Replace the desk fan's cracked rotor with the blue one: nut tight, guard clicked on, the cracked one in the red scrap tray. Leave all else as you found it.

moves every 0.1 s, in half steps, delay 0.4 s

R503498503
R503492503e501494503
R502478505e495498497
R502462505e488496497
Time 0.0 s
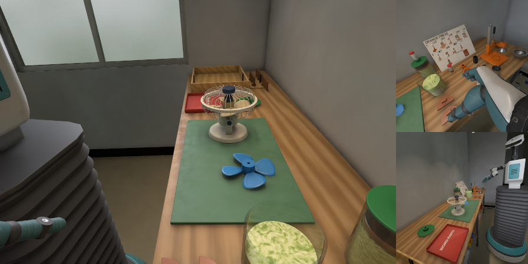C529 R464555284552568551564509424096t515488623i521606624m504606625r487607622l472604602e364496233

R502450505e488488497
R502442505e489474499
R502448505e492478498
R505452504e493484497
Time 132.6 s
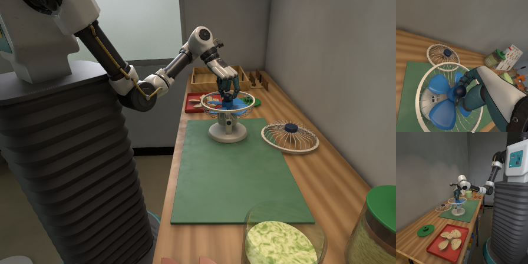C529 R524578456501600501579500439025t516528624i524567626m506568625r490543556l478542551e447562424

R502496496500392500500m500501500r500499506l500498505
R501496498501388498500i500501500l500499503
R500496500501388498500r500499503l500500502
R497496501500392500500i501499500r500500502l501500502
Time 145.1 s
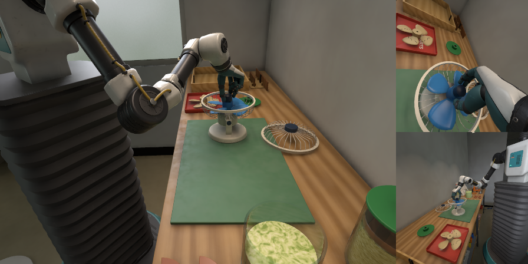C529 R524578455501600500555500583040t515519624i524575625m506575625r490540566l478540558e465551373

R499494502502414501500l500499501
R498494504500426500500
R497496501500446500500
R497496501499462502500
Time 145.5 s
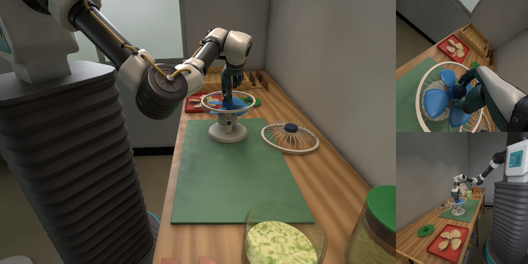C529 R524578455501600499497501600040t515519624i524575625m506575625r490540566l479540559e477541373

R498496499498480499500
hold
R496498498500500500500
hold
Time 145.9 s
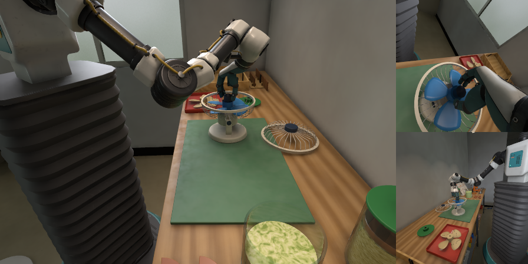C529 R524578456501600501439500579040t515519624i524575625m506575625r490540566l479539560e481542388

hold
Rt500504500i500495500m500495500
hold
R497496501498502499500t500504500i500495500m500495500
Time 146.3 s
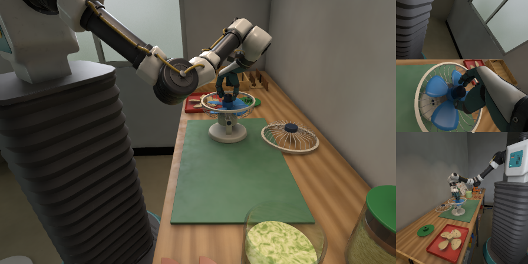C529 R524578456500600500432500573040t515519624i524575625m506575625r490540566l479539560e482543391

Rt500503500i500494500m500495500
R497498501500502500500t500503500i500495500m500495500
Rt500503500i500494500m500495500
R498496499500502500500t500501500i499498499m500499499
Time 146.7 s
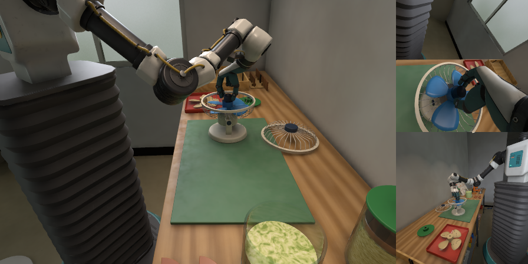C529 R524578455500600501432500573034t515522624i524571626m506571625r490540566l479539560e482542391

R498496499500508500500t500506499i499497499m500497499r500500499l500501498
R498498499500522500500t501512497i499495498m500495497r500500497l501500497
R498496499500542500500t501513497i499493498m500493497l501500497
R498496499501570498500t501513497i499492498m499492497r500500497l501500497
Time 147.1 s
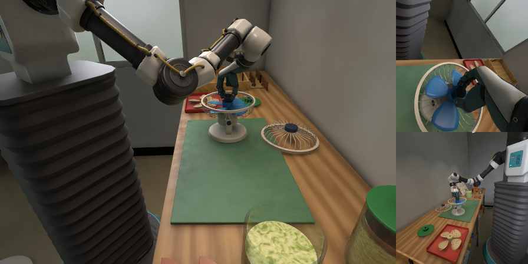C529 R524578456500600500433500574027t515524624i524566626m506567626r490540566l479539560e482543391

R498496499501592498500r500500497
R498496499501598498500l500500498
R498496499502596501500t502512497r500500497l500500498
R497496501502598501500
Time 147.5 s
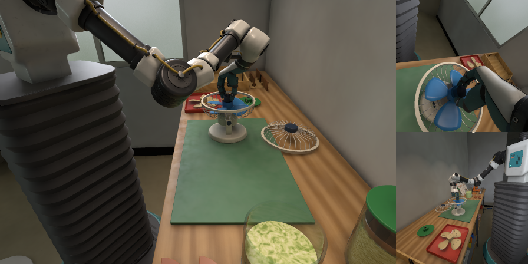C529 R524578455500600500446500584025t515526624i524565625m507567625r490540563l479539557e481542386

R497496501501598498500r499500497l500501498
R497496501499600497500
R497496501501602498500
R498496499500606500500i498491498r500501499l500501499
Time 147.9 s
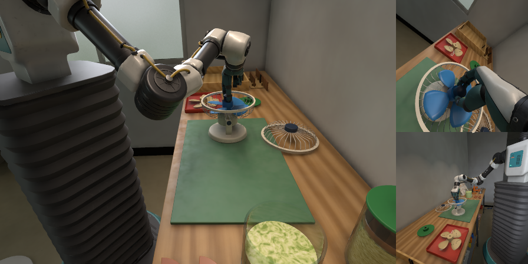C529 R524578455500600500510500599024t515527624i524566625m506567625r491540560l479539555e475542370

R498496499498608499500
R498498499498610499500
R498498499498610499500r500501499l500501499
R496496498498604499500
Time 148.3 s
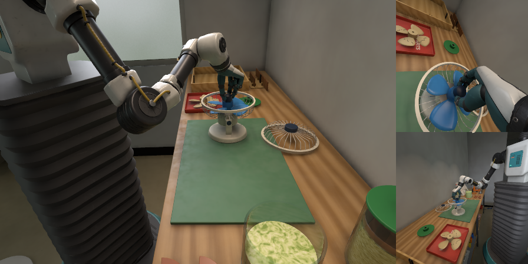C529 R524578456500600501574500568024t515527624i524566625m506567625r490540558l479540553e460557379

R496496498497588501500
R496496498497568501500t500511497r500502499
R496496498498550499500
R496496498498534499500
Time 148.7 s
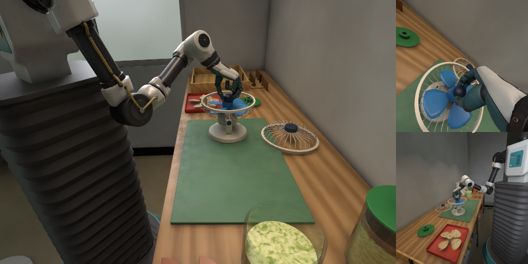C529 R524578456500600501600500496024t516527624i524566626m506566625r490541557l478541552e446565407

hold
hold
R496496500500500500500
hold
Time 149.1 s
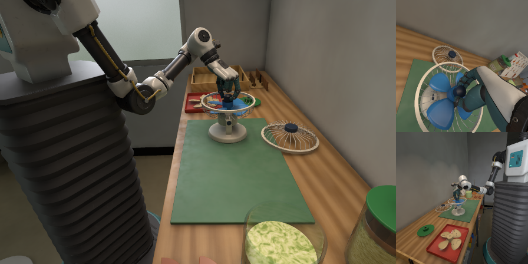C529 R524578456500600501584500446024t516527624i524566626m506566625r490543556l478542551e446562421

hold
hold
Rt499511497m501494498
R496496498500496500500t500505499i499496499m500497499
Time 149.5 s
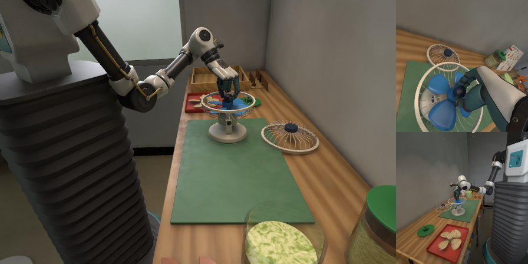C529 R524578456501600500579500439024t516527624i524566626m506566625r490543556l478542551e447562423

R496496498500492500500t500499500i500501500m499500500
R496496498499476502500t500497500i500502500m499502500
R496498498499456502500t500496500i500504500m500504500
R497498497500426500500t500493500i500508499m501507499r500498502l500499502
R499498497501402498500t500496500i500508499r500499504l501498503
R501496498501390498500i500504500m501503500r500498507l501498506
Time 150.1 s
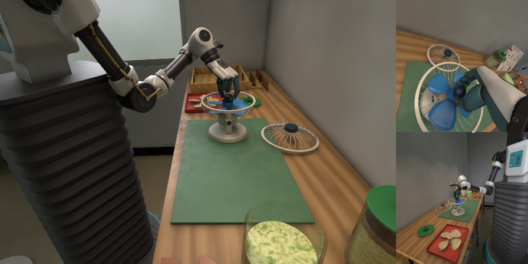C529 R524578456501600501580500441026t516526624i524567626m506567625r490543556l478542551e447562423

R500496500501388498500t500499500i499500500l500499503
R500494500501390498500i500498500r500500504l500500502
R497496501500390500500t500499501r500500502l500500502
R497496503500394500500r500500502
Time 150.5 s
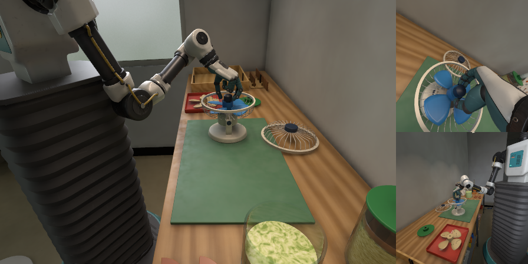C529 R524579455500600500599500485039t515520624i524575625m506574625r490542558l478541553e445565411

R497496503502396501500
R499494502502398501500r500500502l501500502
R499494502502400501500r500499501
R501494503502404501500
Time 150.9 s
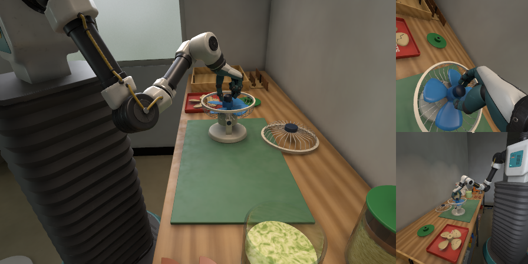C529 R524578455501600499580500560040t515519624i524575625m507574625r490541564l478540557e457559383

R501496503500404500500
R499496502500406500500
R498496504501416503500
R499494502501430503500
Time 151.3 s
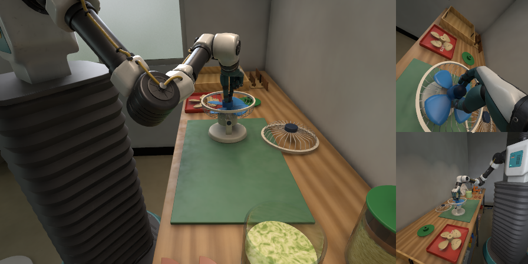C529 R524578455501600499519500598040t515519625i524574625m507574625r490541566l479539559e473543369

R497494501500448500500
R497496501500466500500
R498496499500484500500
R498496499
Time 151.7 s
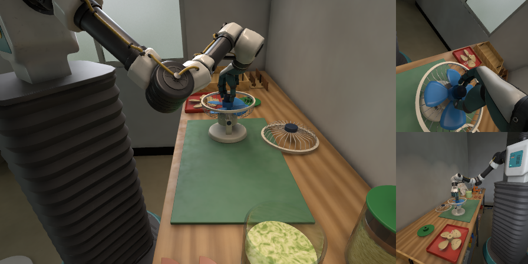C529 R524578455501600500455500589040t515519625i524574625m507574625r490540566l479539559e480542382

R496498498498500499500
hold
R497496501t500502500i500499500m500499500
Rt500506500i500495500m500495500
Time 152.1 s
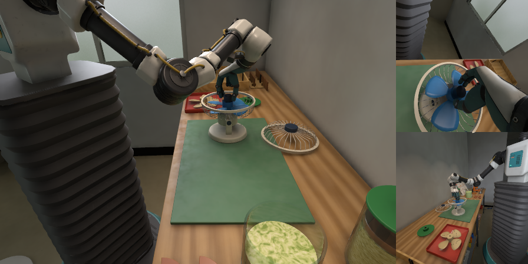C529 R524578456500600501432499574040t515519625i524574625m507574625r490540566l479539559e482543391

hold
Rt500506500i500495500m500495500
R498498499500502500500t500505500i500495500m500495500
Rt500502500i500495500m500495500
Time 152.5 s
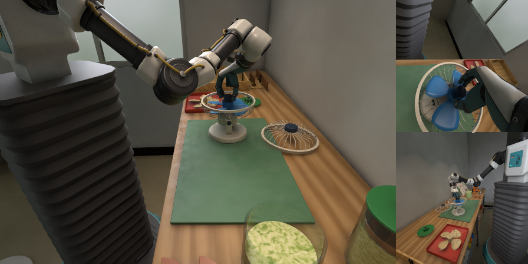C529 R524578455500600500432500573039t515520625i524574625m507574625r490540566l479539559e482543392

Rt499500499i500495500m499500500
R497496501500502500500t500505498i499499499m500498499
R498496499500504500500t501512497i499497499m500496498r500501498l500500498
R498496499501516498500t501515497i499496499m500494498r500500497
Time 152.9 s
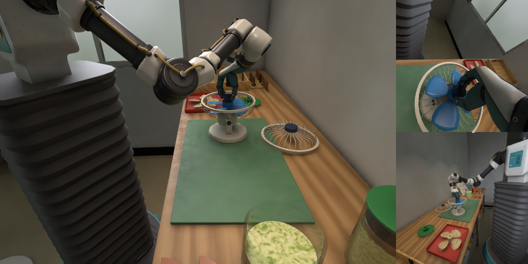C529 R524578455500600500433500574027t516526625i524567625m507568626r490540566l479539559e482543392

R497496501501534498500t501511498m500495498l500500497
R497496501500558500500r500500497
R498496499500582500500m500494498r500500497l501501498
R498496499501598498500t501511497r500500497l501501498
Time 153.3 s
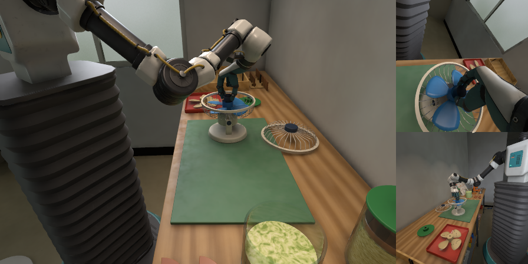C529 R524578455500600500435500576025t515527624i524567625m506567625r490540565l479540558e482543391

R497496501501600498500t501511497i499494498r500500497l500501498
R497496501502596501500t501513497i499493498m499492498l500500498
R497496501502598501500r500501497l500500498
R497496501500598500500m499492497l500500498
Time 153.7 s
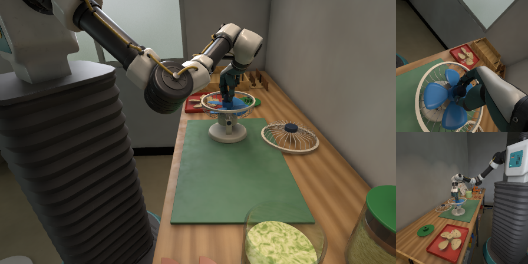C529 R524578455500600499477501597024t515528624i524567626m507568625r490540561l479540556e479542378

R499496502498600499500l500501498
R499496502498604499500r499501499
R500496500498608499500
R498496499498610499500
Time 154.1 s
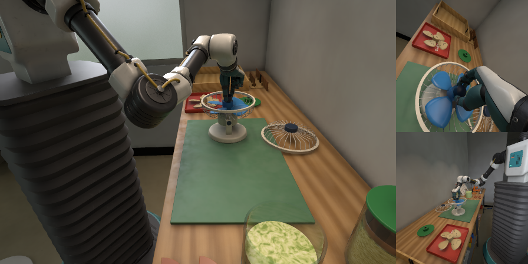C529 R524578455500600501546500589024t516528624i524567625m506567626r491541558l479541553e470546369

R498496499498610499500t500514496r500502499
R498496499498608499500
R498496499496594498500
R496496498496576498500
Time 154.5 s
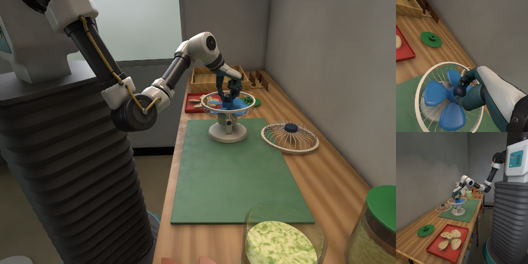C529 R524578456499600501594500533024t516528624i524566625m506567625r490542557l478542551e453562390

R497494497498556499500
R497494497500540500500
R497494497500522500500
hold
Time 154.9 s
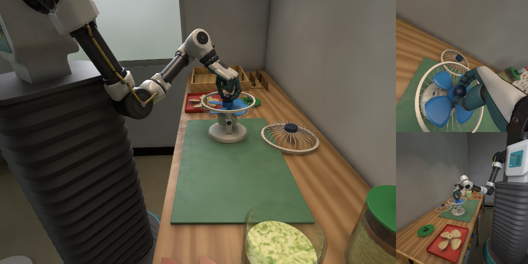C529 R524579456500600501592500462024t516528624i524566625m506567625r490543556l478542551e445564415

hold
R496496498500500500500
hold
hold
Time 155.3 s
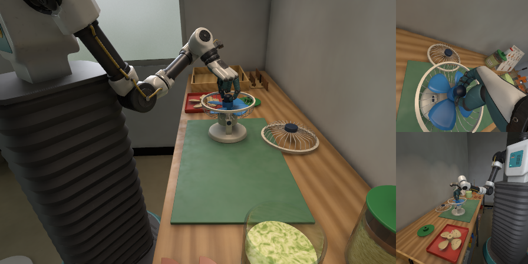C529 R524579456500600501580500440024t516528624i524566625m506567625r490543556l478542551e447562423

hold
R496496498500496500500t499512497m500493498
R497494497500492500500t500505499i499497499m500497499
R497494497498476499500t500499500i500501500m500501500
R497496497498456499500t500498500i500503500m500503500
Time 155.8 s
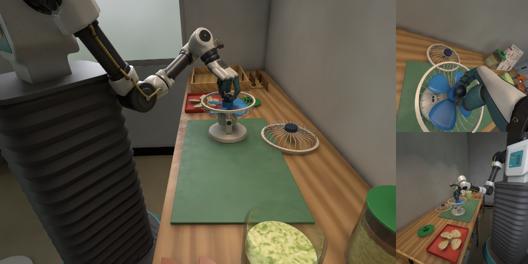C529 R524579456500600501579500439024t516528624i524566625m506567625r490543556l478542551e447562423

R497496497500428500500t499496500i500504500m500505500
R499496497500406500500t498492500i500507500m500507500r500499502l500499502
R500496500500394500500i500505500m500504500r500498506l500499503
R500496500501392498500t499496500r500499504l501497504
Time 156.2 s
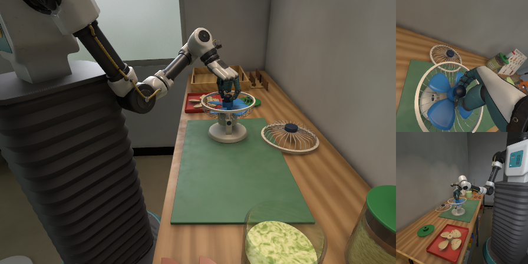C529 R524579456500600500586500448026t517527625i524568625m506568625r490543556l478542551e446562422

R497496501501390498500r500497504l501499505
R497496501502390501500r500498504
R497496503502392501500l500500503
R497496503502396501500
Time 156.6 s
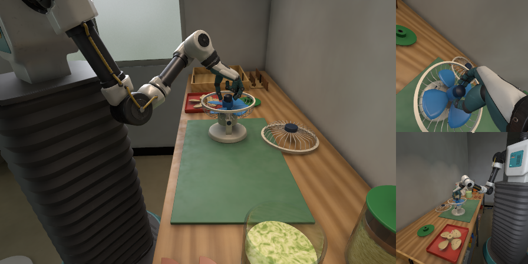C529 R524578455500600499599500512040t515519625i524574625m506574625r490541560l478540554e447565406

R497494503502398501500r500500502l500500502
R497494503502400501500
R498494504502410501500r500501501
R498494504502424501500r500501501
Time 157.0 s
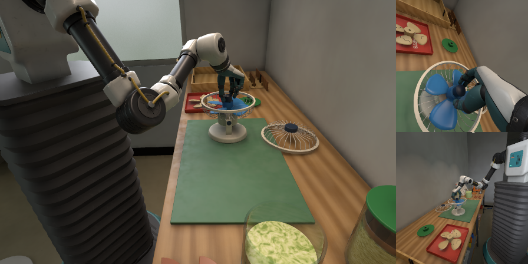C529 R524579455501600499563500578041t515519625i524575625m506574625r490539564l479539558e461555377

R499494502502442501500
R497496501502458501500
R497496501500476500500
R497496501500490500500
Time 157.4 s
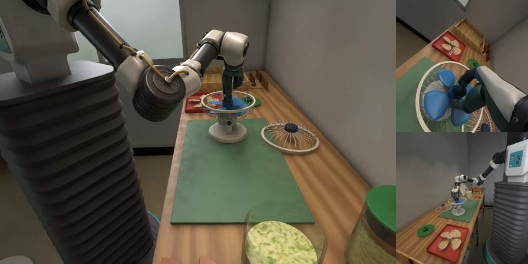C529 R524578455501600499500501600041t515519625i524575625m506574625r490540566l479539560e475542370

hold
hold
R497498501500502500500t500503500i500497500m500498500
Rt500506500i500495500m500495500
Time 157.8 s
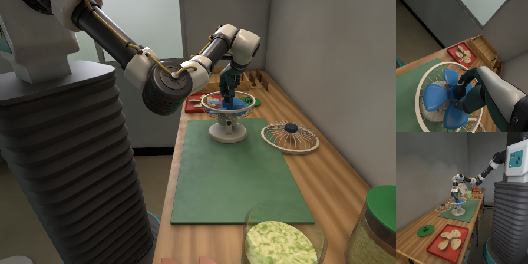C529 R524578455501600500474500597041t515519625i524575625m506574625r490540566l479539560e479541376

R497498501500502500500i500495500
Rt500505500i500495500m500495500
R498496499500502500500t500505500i500495500m500495500
Rt500505500i500495500m500495500
R497498501500504500500t500501499i499499499m500499499
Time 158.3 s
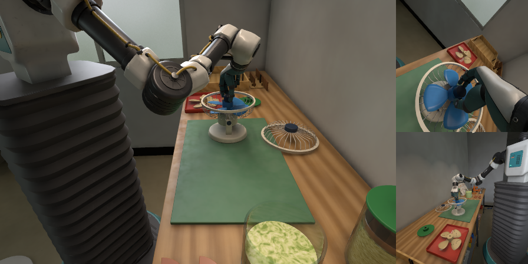C529 R524578455500600500474500597036t515522625i524572625m506572625r490540566l479539560e479541376

R497498501500508500500t500506498i499497499m500496498r500500499l500500499
R498496499500522500500t501512496i499494498m500494497r500500497l500500497
R500496500500540500500t502515496i499493498m500493497l501500497
R499496502498564499500r500500497
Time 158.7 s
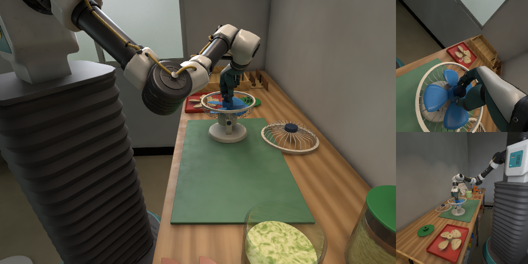C529 R524578455500600500475500597027t515526625i524567626m506568626r490540566l479539560e479541375

R497496501499580497500t501513497m500493498r500500497l501501498
R497496501501580498500l500500498
R499496502502572501500r500500497l500500498
R499496502500556500500t501512497r500500497l500500498
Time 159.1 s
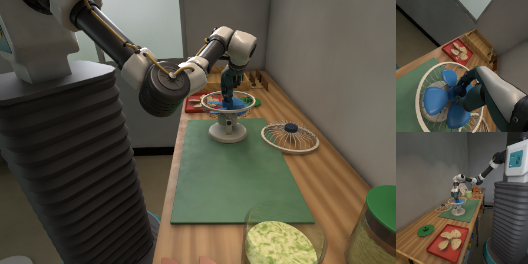C529 R524578455500600500491500600024t515528624i524567625m506568625r490540564l479539558e477541372

R499496502499540497500
R500496500499520497500r500501497l500501498
R500496500500508500500
hold
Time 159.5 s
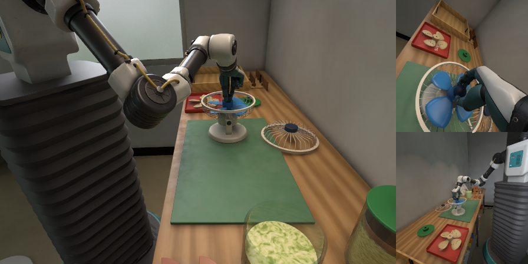C529 R524579455500600500544500590024t515528624i524567625m507568625r491540561l479540555e468547370

Rr499501499l500501498
hold
R500500500t503523492i498489497m499488495r499502500l500501500
R499508502t505535485i497482494m499481492l500500501
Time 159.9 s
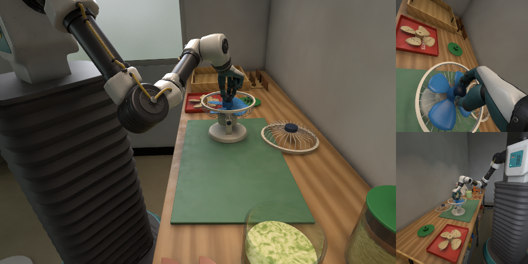C529 R524579456500600500560499580024t515528624i524566625m507568625r491541557l479541553e464552373

R497512501t505538482i497481493m499480491r500501500
R498512499498502499500t505538482i497481494l500500499
R500510500497508501500r500500499
R500510500499518502500
R500510500499526502500i497481493
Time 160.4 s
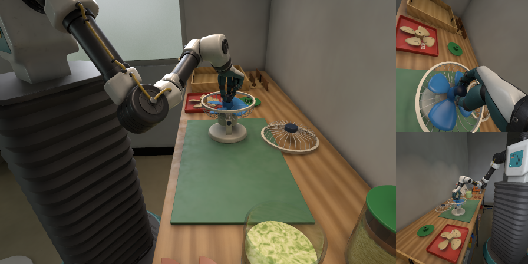C529 R524579456501600501560499580022t515529624i524565625m506567624r490543557l478542552e463553374

R500510500499532502500
R500510500497534501500
R500510500497534501500
R500510500497532503500
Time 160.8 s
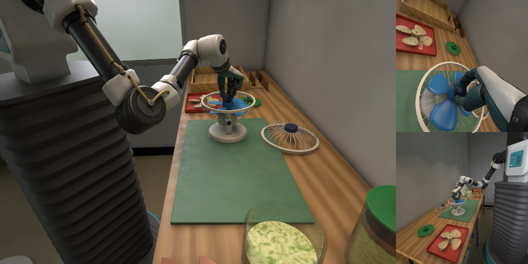C529 R524579456501600501565498576021t515529624i524565625m507567624r490543556l478542551e462554376

R501510498497532503500t510538482m498480491
R501510498497528501500
R501510498497520501500
R501510498499516502500
